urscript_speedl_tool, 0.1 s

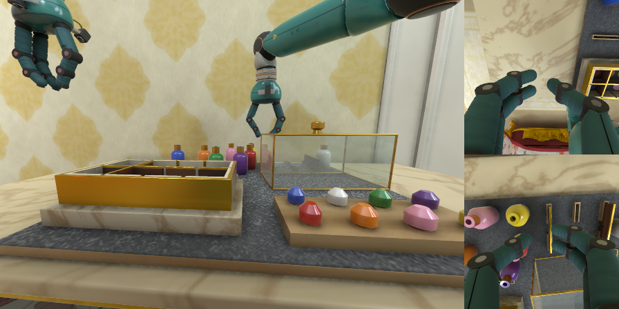R 104 -1 493, 4 99 12, 100 -3 -8, 26, tips 0 -22 145, 12 21 147, -12 21 146. L -341 -102 315, 1 100 0, 100 0 -10, 13, tips 0 16 146, 12 -14 147, -12 -14 147. Base. Head 5 8. Camera 919, 0 14 99, 100 0 0

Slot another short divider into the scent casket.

speedl(in_tool([0.009, 0.020, 0.077, 0.00, 0.00, 0.00]), a=5) # right
rq_move(204) # right
set_thumb([0.000, 0.000, 0.000]) # right
set_index([0.000, 0.000, 0.000]) # right
set_middle([0.000, 0.000, 0.000]) # right
speedl(in_tool([0.000, 0.000, 0.000, 0.00, 0.00, 0.00]), a=5) # left
rq_move(229) # left
set_thumb([0.000, 0.000, 0.000]) # left
set_index([0.000, 0.000, 0.000]) # left
set_middle([0.000, 0.000, 0.000]) # left
set_base([0.000, 0.000, 0.00])
set_head([0.00, 0.00])
